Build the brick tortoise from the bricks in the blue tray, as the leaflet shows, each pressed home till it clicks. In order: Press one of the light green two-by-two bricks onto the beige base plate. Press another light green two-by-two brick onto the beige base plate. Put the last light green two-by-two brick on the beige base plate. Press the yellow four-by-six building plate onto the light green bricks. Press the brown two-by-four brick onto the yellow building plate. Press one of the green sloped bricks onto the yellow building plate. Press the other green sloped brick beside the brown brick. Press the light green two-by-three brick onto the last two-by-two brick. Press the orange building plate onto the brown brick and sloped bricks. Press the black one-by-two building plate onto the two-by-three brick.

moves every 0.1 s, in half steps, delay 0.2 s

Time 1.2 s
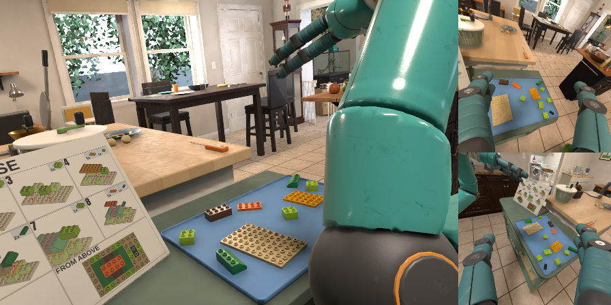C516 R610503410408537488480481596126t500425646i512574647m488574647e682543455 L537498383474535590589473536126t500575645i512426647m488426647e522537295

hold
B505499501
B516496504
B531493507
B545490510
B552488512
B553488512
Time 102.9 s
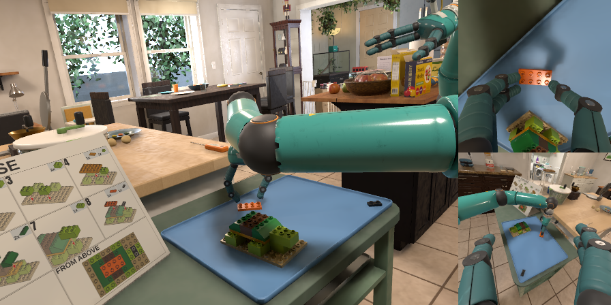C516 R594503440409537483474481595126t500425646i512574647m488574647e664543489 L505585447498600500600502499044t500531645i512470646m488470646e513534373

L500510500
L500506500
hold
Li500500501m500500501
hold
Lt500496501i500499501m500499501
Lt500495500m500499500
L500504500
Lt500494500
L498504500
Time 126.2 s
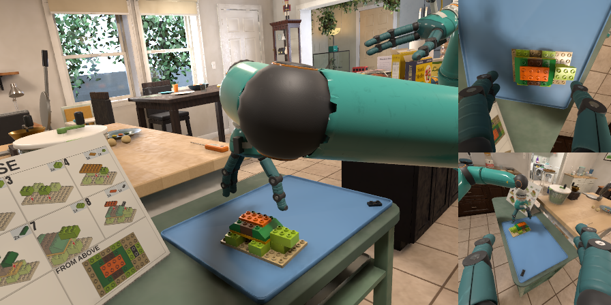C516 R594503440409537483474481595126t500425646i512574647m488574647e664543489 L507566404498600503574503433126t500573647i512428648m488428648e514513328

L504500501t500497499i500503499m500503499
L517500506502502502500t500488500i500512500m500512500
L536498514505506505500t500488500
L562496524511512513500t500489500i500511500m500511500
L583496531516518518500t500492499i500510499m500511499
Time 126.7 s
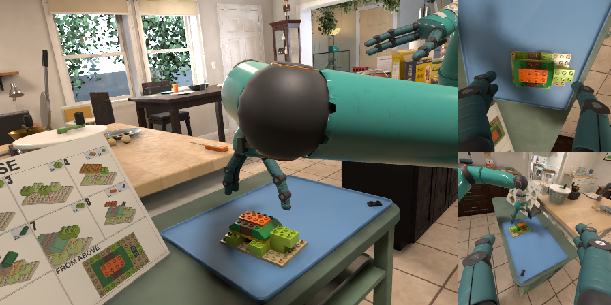C516 R594503440409537483474481595126t500425646i512574647m488574647e664543489 L511566405496600504573506432112t500566646i512436647m488436647e513513328

L597498534516526518500t500494500i500510500m500511500e495498521
L603498536515532516500t500495500i500511500m500511500e489510539
L602498538510538510500t500494500i500512499m500512498e486520560
L600500539503540505500t500493500i500511496m500512495
L599500541500542500500t500492499i500512490m500512489
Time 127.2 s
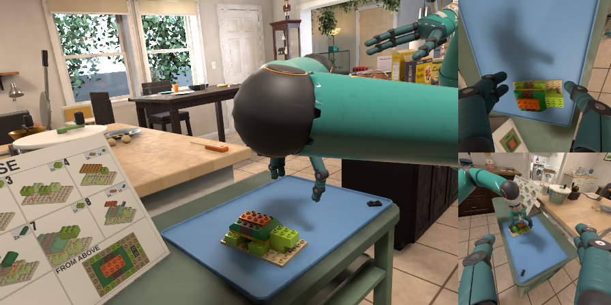C516 R594503440409537483474481595126t500425646i512574647m488574647e665543489 L536565415484597520551526418087t500556646i512451647m488452646e511515337

L602502540495542497500t500491500i500513485m500513486
L602506540491542496500t500491497i500511488m500511489
L601510542487540495500t500491493i500510493m500510494e519520623
L599516541483538494500t500491489i500510497m500510498e533520626
L594526540481534496500t500488486i500506499m500506499e540528620
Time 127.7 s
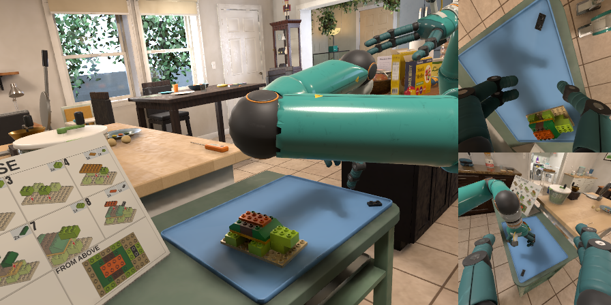C516 R594503440409537483474481595126t500425646i512574647m488574647e665543489 L563566426494598519516520403055t500543643i512470632m488471631e511523367

L579548532481528496500t500489490i500506499m500506499e541538598
L560562526482522496500t500491495i500505500m500505500e537540572
L534562514488512497500t500494499m500504500
L513550505494506499500t500495500i500503500
L502530500t500492500
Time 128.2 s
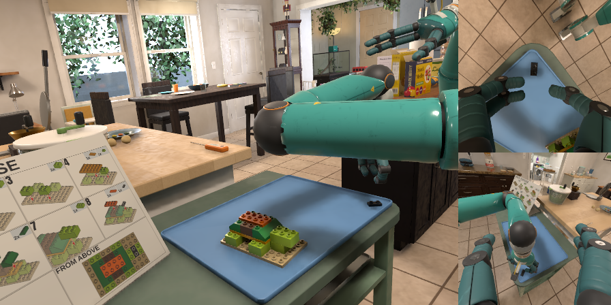C516 R594503440409537483474481595126t500425646i512574647m488574647e664543489 L582579434500600503493503400031t500528630i512479631m488480631e521532391

L500514500t500494498i500502499m500502499
L500504500t500497500i500501500m500501500
L500502500t500498499i500503499m500503499
Lt500494498i500506498m500506498
Lt500499500i500499500m500499500
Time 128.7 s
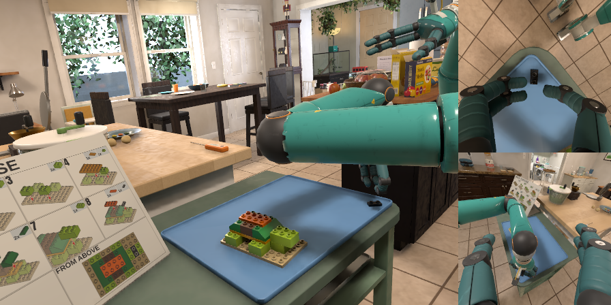C516 R594503440409537483474481595126t500425646i512574647m488574647e664543489 L582583434500600502492502400022t500521629i512482630m488482630e521535391

Li500498501
hold
L500502500i500498501m500498501
L500516502
L500530502
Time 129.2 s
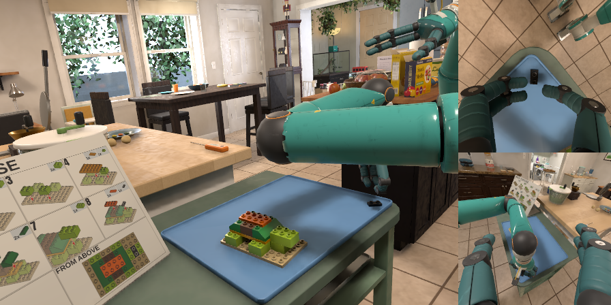C516 R594503440409537483474481595126t500425646i512574647m488574647e664543489 L582583434500600502492502400021t500520629i512482630m488482630e521535391

L500538502
L500538502
L500532500
L500522500
L500514500
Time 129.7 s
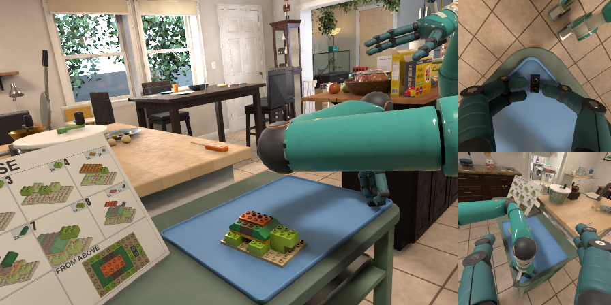C516 R594503440409537483474481595126t500425646i512574647m488574647e664543489 L582592435500600502492502400021t500520629i512481631m488481631e521540390

L500510500
L498510498t500500501
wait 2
L500510500t500501502
L500508500t500496501i500504500m500504500
L500502500t500495501i500505500m500505500
L500496498i500505500m500505500
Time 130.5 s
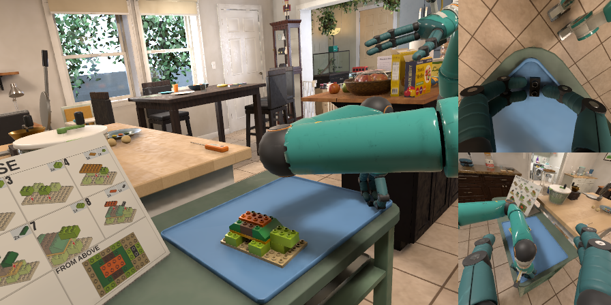C516 R594503440409537483474481595126t500425646i512574647m488574647e664543489 L582593435500600501492501400021t500520629i512481631m488481631e522541390

L500496500t500496500i500505500m500505500
Lt500497500i500505500m500505500
Lt500497500i500505500m500505500
Lt500501500i500501500m500501500
Lt500499499i500501499m500501499
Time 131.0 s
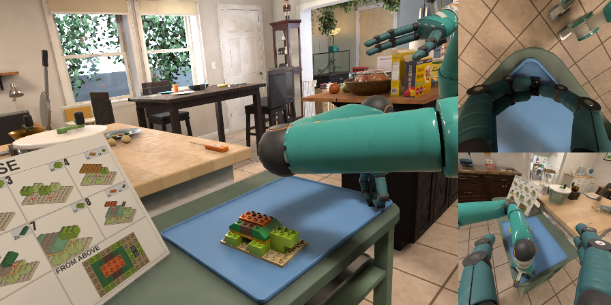C516 R594503440409537483474481595126t500425646i512574647m488574647e664543489 L582593435500600502492502400010t500515630i512488631m488488631e521541390

Lt500499498
Lt500497498i500502499m500502499
hold
Lt500498499
hold
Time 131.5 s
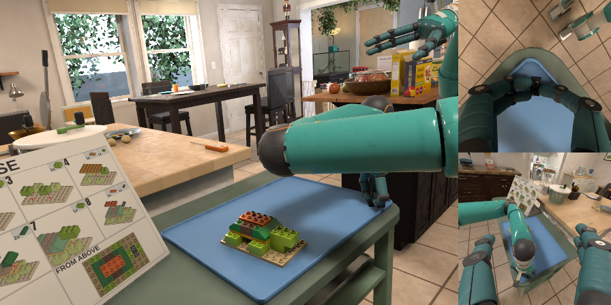C516 R594503440409537483474481595126t500425646i512574647m488574647e664543489 L582593435500600502492502400009t500515630i512488631m488488631e521541390

L500498500
L500492500
L500482500502498500500
L498468500504496501500
L493456494504494499500
L479450485508490500500
L461450473514484501500
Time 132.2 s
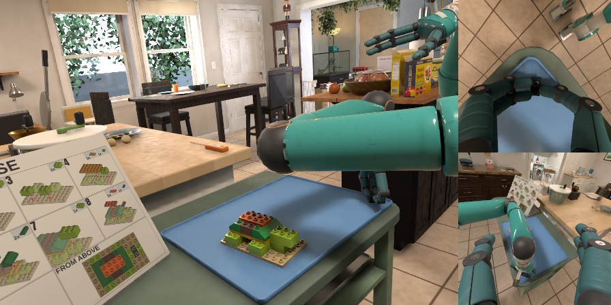C516 R594503440409537483474481595126t500425646i512574647m488574647e664543489 L582587435500600504494504400009t500515630i512488631m488488631e520537389

L441456460514476503500
L426468448512470503500
L416478444506464501500
L413486441500460500500e476458382
L410490443496456499500
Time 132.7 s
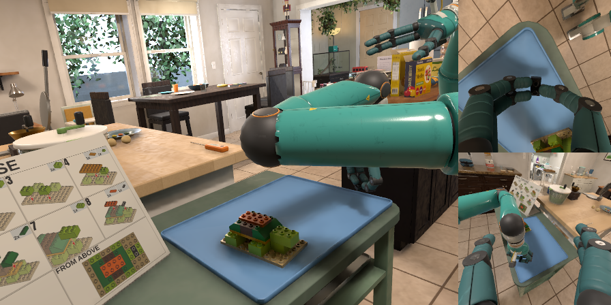C516 R594503440409537482474481595126t500425646i512574647m488574647e664543489 L567576424496599515515515402009t500515630i512488631m488488631e511528366

L409494442495456497500
L409498442495456497500
L409498440495458497500
L409500440493462496500
L410502443491466494500
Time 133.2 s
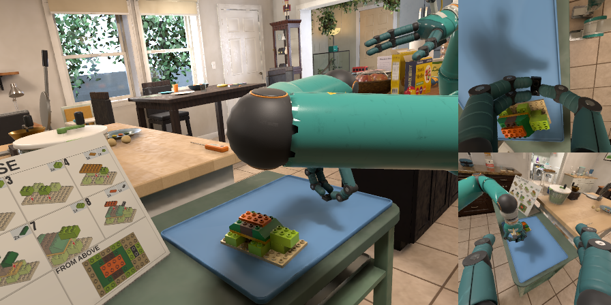C516 R594503440409537482474481595126t500425646i512574647m488574647e665543489 L543574408494599510553511416009t500515630i512488631m488488631e511517334

L419506449492472492500
L430508457493480494500
L452514469495488497500
L473518482
L487516493498498500500
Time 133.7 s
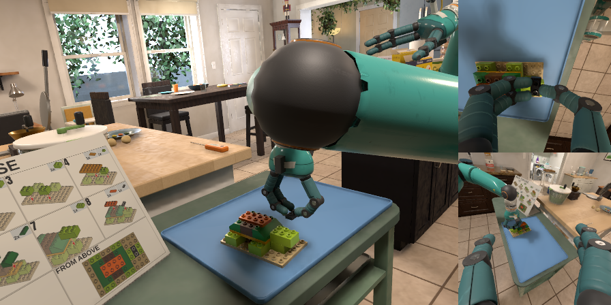C516 R594503440409537483474481595126t500425646i512574647m488574647e665543489 L522576394498600502573502432009t500515630i512488631m488488631e518508319

L497514497
L500510500
hold
L500502500
hold
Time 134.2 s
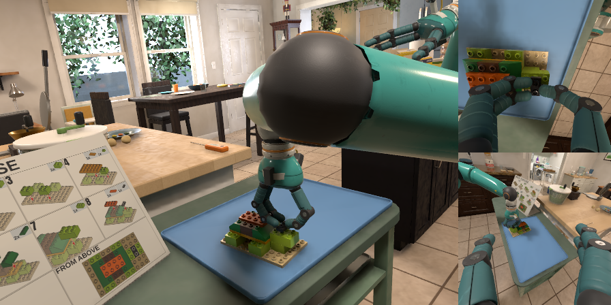C516 R594503440409537483474481595126t500425646i512574647m488574647e665543489 L520579392499600500574501433009t500515630i512488631m488488631e518508319

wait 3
L500504500
L500506500500500502500
L500508500
L500506500
L500506500
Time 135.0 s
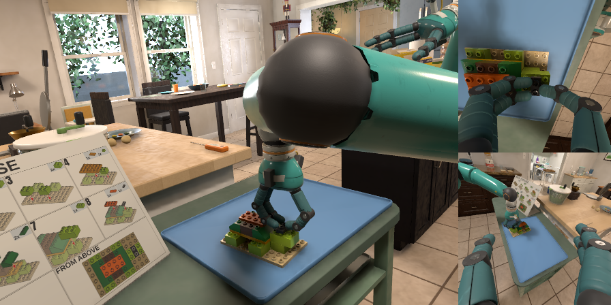C516 R594503440409537483474481595126t500425646i512574647m488574647e665543489 L520580392498600500574501433009t500515630i512488631m488488631e518509319

L500508500
L500510500
hold
L500508500
hold
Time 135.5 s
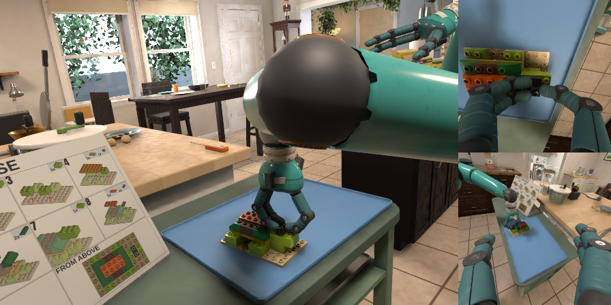C516 R594503440409537483474481595126t500425646i512574647m488574647e665543489 L520581393498600500574502433010t500516629i512489630m488489630e518509319

hold
L500502500
L500496500
L500494500
L500494502502498500500
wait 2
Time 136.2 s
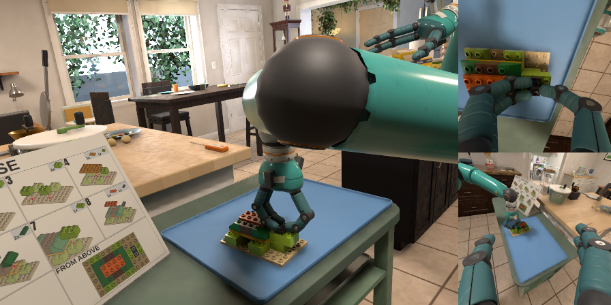C516 R594503440409537483474481595126t500425646i512574647m488574647e665543489 L520581393498600501575502434009t500515630i512488631m488488631e518509319

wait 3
L502504500
L502506500
L500508500
L500506500
L500508500
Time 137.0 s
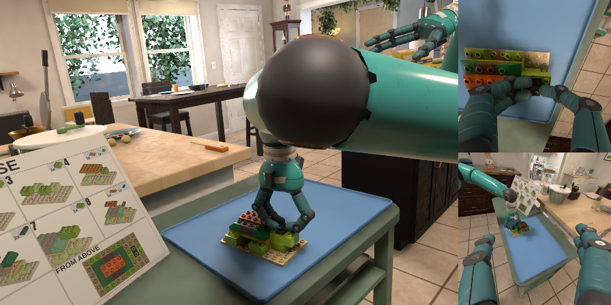C516 R594503440409537483474481595126t500425646i512574647m488574647e665543489 L520581393498600501575502434009t500515630i512489631m488489631e518509319

hold
L500508500
hold
hold
L500504498t500498500
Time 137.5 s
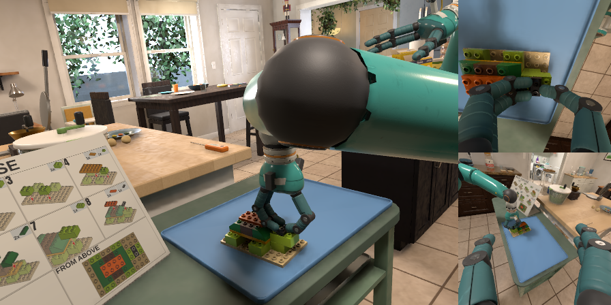C516 R594503440409537483474481595126t500425646i512574647m488574647e665543489 L520582393498600501575502434009t500515630i512489631m488489631e518509319

L500502498t500499500i500501500m500501500
Lt500501500i500499500m500499500
L500500500t500503500i500498500m500498500
Li500497500m500497500
L498498500t500501500
L498494500
L500488500
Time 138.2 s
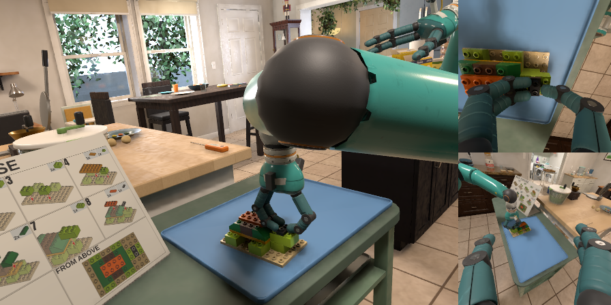C516 R594503440409537483474481595126t500425646i512574647m488574647e665543489 L520582393498600501575502434014t500518630i512486631m488486631e518509319

L504488499i500498500m500498500
L507490495
L510496490
L513500487
L509504490
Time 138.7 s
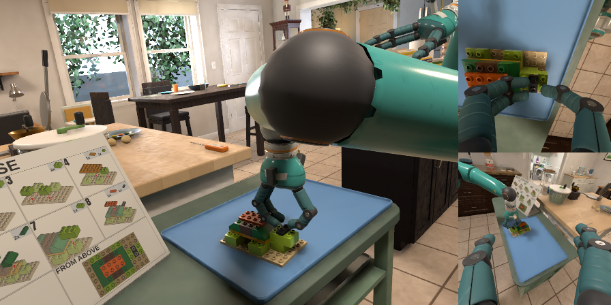C516 R594503440409537483474481595126t500425646i512574647m488574647e665543489 L521579392498600501575502434016t500517630i512484631m488484631e519507318

L505506495500500498500
L502510498
L500512500
L500514500
L500514500
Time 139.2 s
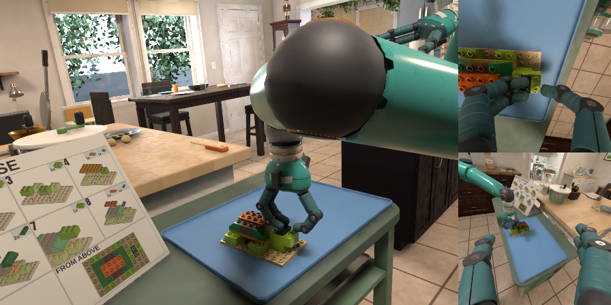C516 R594503440409537483474481595126t500425646i512574647m488574647e665543489 L523581390499600501575502434015t500517630i512484630m488485630e519506317

L500514498
hold
Lm500498503
Li500498503
Lm500498504
L502510498i500497504m500497504
L502508498
L502506498i500497504m500497504
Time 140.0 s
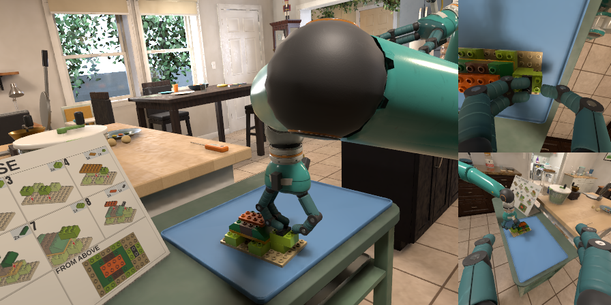C516 R594503440409537483474481595126t500425646i512574647m488574647e665543489 L522581391498600502575503434014t500517630i512485629m488485629e519506317

L500506498m500497504
L500504498i500497503m500497504
L500502500i500497503
L500496500m500497503
L500486500m500497502
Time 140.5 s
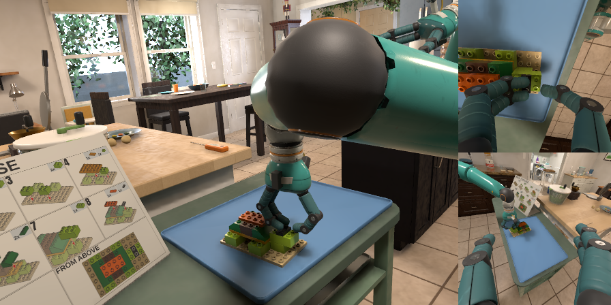C516 R594503440409537483474481595126t500425646i512574647m488574647e665543489 L523580390499600501575502434016t500517630i512484632m488484632e519506317

L500474500i500499500
L500468502i500501498m500501498
L500478502i500502497m500502497
hold
Li500501499
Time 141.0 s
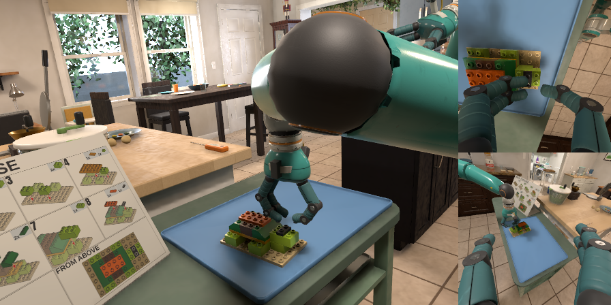C516 R594503440409537483474481595126t500425646i512574647m488574647e665543489 L523575390499600501575502434017t500517630i512483632m488483632e520505316

hold
L500496500502500502500t500504500i500495500m500496500
L500476498508500512500t500513500i500487500m500487500
L502454498514500520500t500518504i500479507m500479507
L502438498512500517500t500518508e523480472
L500436500i500488507m500488507
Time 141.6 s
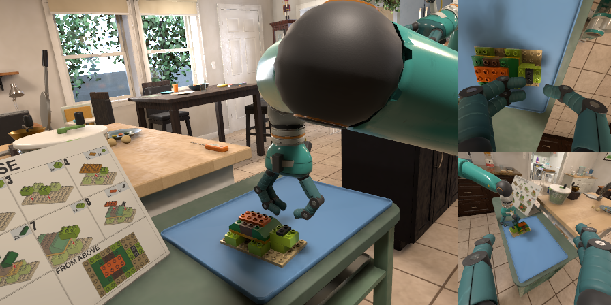C516 R594503440409537483474481595126t500425646i512574647m488574647e665543489 L523570390491599506574511434036t500527631i512474632m488474632e523501313

L500448500502500502500m500495503
L500464500i500498501
L500480500
L500494500500500500500
hold
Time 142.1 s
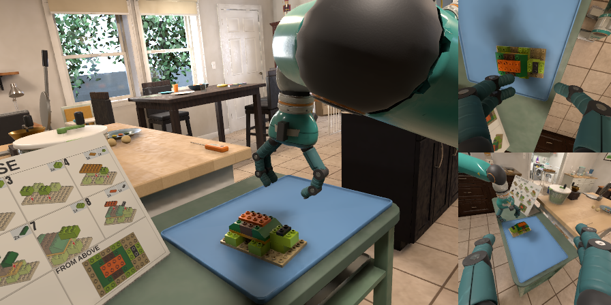C516 R594503440409537483474481595126t500425646i512574647m488574647e665543489 L523557390487599509574516435060t500539638i512462639m488462639e525500310

hold
hold
hold
hold
hold
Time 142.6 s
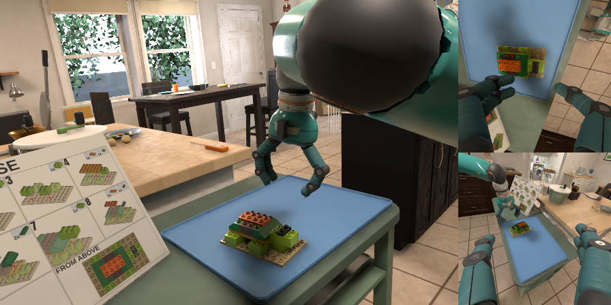C516 R594503440409537483474481595126t500425646i512574647m488574647e665543489 L523557390487599509574516435060t500539638i512462639m488462639e525500310

hold
hold
hold
hold
hold
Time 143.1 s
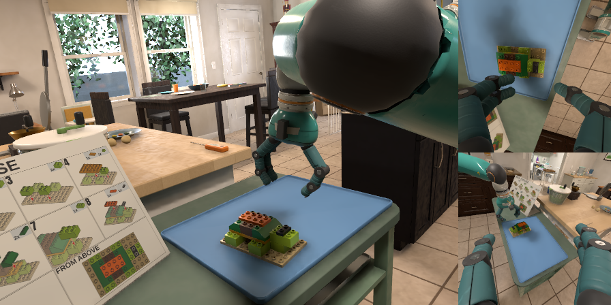C516 R594503440409537483474481595126t500425646i512574647m488574647e665543489 L523557390487599509574516435060t500539638i512462639m488462639e525500310

done
